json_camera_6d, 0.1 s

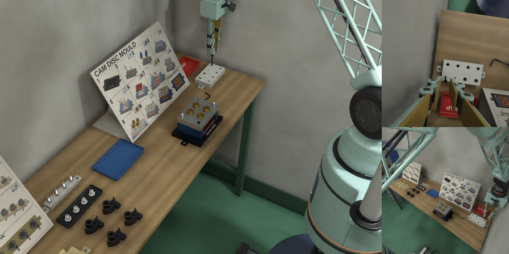R 95 -346 1850, -1 73 68, -50 58 -64, 22. Camera 1122, 1 -73 -68
{"arm": {"position": [0.095, -0.346, 1.850], "rotation": [0.865, 0.349, -0.362, -0.502, 0.583, -0.638], "gripper": 0.022}}

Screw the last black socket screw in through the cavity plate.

{"arm": {"position": [0.095, -0.337, 1.858], "rotation": [0.864, 0.349, -0.362, -0.503, 0.584, -0.637], "gripper": 0.022}}
